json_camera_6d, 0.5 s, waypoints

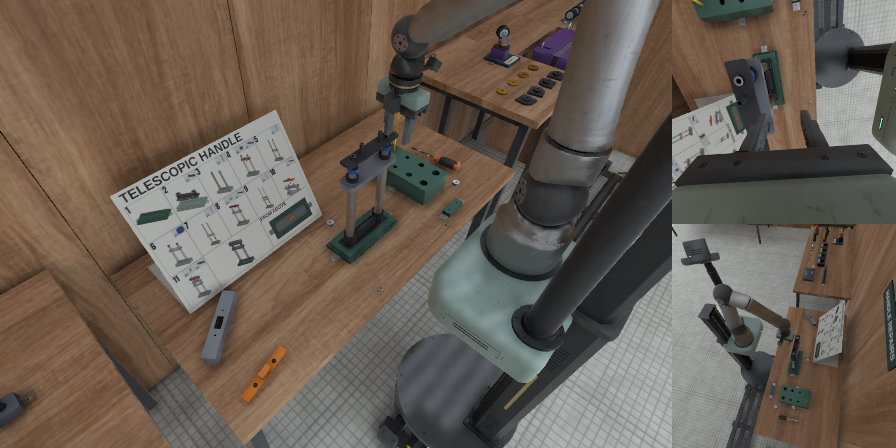R 143 -211 934, -1 67 74, 68 55 -49, 44. Base. Camera 1633, 0 -67 -74
{"arm": {"position": [0.143, -0.211, 0.934], "rotation": [0.731, -0.504, 0.460, 0.682, 0.546, -0.486], "gripper": 0.044}, "base": [0.000, 0.000, 0.000]}

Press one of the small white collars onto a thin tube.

{"arm": {"position": [0.251, -0.203, 1.093], "rotation": [0.781, -0.460, 0.423, 0.625, 0.578, -0.525], "gripper": 0.044}, "base": [0.000, 0.000, 0.000]}
